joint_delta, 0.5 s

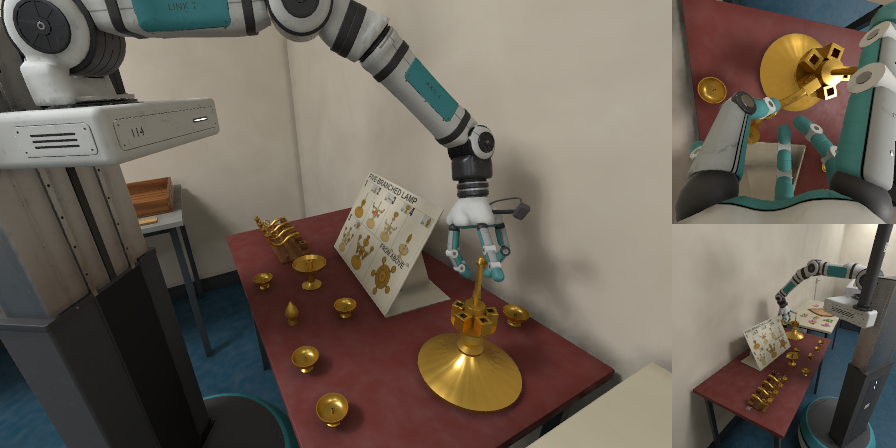R joints -15 80 55 -27 52 -132, 721 88 180, 4 -36 -93, -96 23 -13, 25, tips 0 -21 147, 110 -36 132, 12 16 146, -12 17 146, -111 -36 131. Torso joints 898. Base. Camera 540 -506 544, -15 91 -40, 99 14 -7

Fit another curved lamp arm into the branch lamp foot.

R447342627506505495500t500500500i503499497m500500500r500499500l499500498 B500500500
